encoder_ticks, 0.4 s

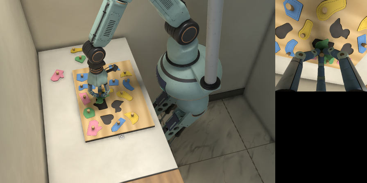R joints -13 21 121 -4 31 -60, 382 92 73, 0 0 -100, 23 97 0, 8, tips 0 -11 146, 12 7 146, -10 6 146. Torso joints 268. Base. Camera 462 1026 1103, -18 -65 -74, -96 27 0
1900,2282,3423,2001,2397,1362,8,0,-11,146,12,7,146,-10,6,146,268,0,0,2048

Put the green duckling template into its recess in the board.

1821,2273,3530,1973,2305,1210,0,0,-1,141,0,0,139,3,-2,139,268,0,0,2048
